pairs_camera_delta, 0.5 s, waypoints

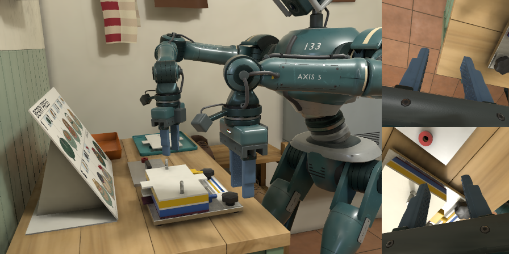R -55 59 994, 5 97 22, 41 -22 88, 43. L 95 109 673, 4 97 23, -27 -21 94, 43. Base. Camera 381, -4 -97 -23

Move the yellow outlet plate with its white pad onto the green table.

R: position x=+58 y=+5 z=-65 rotation rx=-1.9 ry=-38.3 rz=-9.1 | L: position x=+0 y=+0 z=+0 | base forward=+0 left=+0 turn_left=+0.0
